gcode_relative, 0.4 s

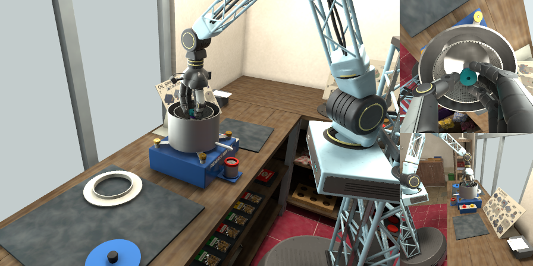R 616 -97 263, 3 -4 -100, 59 -81 5, 39, tips 0 -26 175, 30 14 174, 0 37 179, -30 14 175. Base. Camera 375 1023 755, 17 -87 -46, -98 -20 1

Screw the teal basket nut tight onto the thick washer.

G91 G1 X0.3 Y-0.1 Z5.0 A0.0 B0.0 C0.0 S50.1
M100 (thumb) 0.0 -7.1 1.6
M100 (index) 0.0 12.8 3.1
M100 (middle) 0.0 1.1 -0.7
M100 (ring) 0.0 12.8 2.4
